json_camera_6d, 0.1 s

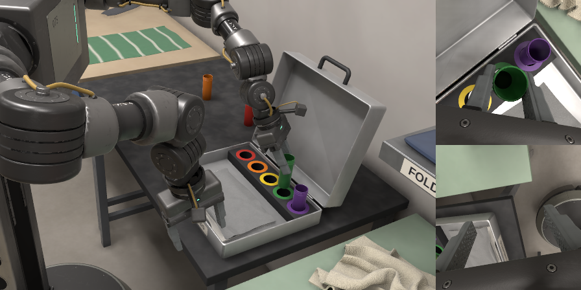R -36 168 965, 14 76 63, -86 41 -30, 85. L 179 52 1279, 41 85 34, -37 49 -79, 33. Base. Camera 863, 6 -83 -55
{"right": {"position": [-0.036, 0.168, 0.965], "rotation": [0.483, 0.503, -0.717, -0.864, 0.407, -0.297], "gripper": 0.085}, "left": {"position": [0.179, 0.052, 1.279], "rotation": [0.833, -0.193, -0.518, -0.374, 0.493, -0.785], "gripper": 0.033}, "base": [0.000, 0.000, 0.000]}

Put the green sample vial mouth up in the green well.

{"right": {"position": [-0.035, 0.166, 0.966], "rotation": [0.483, 0.502, -0.717, -0.864, 0.407, -0.297], "gripper": 0.085}, "left": {"position": [0.182, 0.063, 1.284], "rotation": [0.830, -0.199, -0.521, -0.375, 0.492, -0.785], "gripper": 0.000}, "base": [0.000, 0.000, 0.000]}
